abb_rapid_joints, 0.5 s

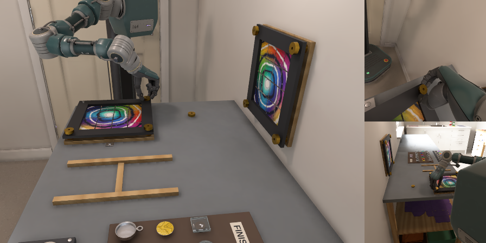R joints 50 62 -53 97 106 -77 -68, 472 -221 47, 1 0 -100, -6 100 0, 25, tips 15 29 124, 24 69 125, 6 68 125, -10 40 66, -21 39 59. Torso joints 660. Base. Camera 1305 -777 452, -66 59 -46, 66 75 2
MoveAbsJ [49.7,62.1,-53.0,97.3,106.0,-76.7,-67.9], vmax, fine, tool0;
g_MoveTo 24.8;
Set_thumb [15.1,28.8,124.4];
Set_index [23.8,68.9,125.3];
Set_middle [6.4,68.3,125.4];
Set_ring [-9.6,40.0,66.0];
Set_little [-21.0,38.8,59.4];
Set_torso [659.6];
Set_base [0.0,0.0,0.0];

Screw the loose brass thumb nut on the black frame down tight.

MoveAbsJ [49.7,62.2,-53.0,97.4,106.0,-76.7,-67.9], vmax, fine, tool0;
g_MoveTo 4.6;
Set_thumb [17.9,52.8,116.0];
Set_index [22.0,53.7,121.5];
Set_middle [5.6,53.4,121.1];
Set_ring [-9.6,40.0,61.3];
Set_little [-20.0,39.3,54.7];
Set_base [0.0,0.1,0.0];
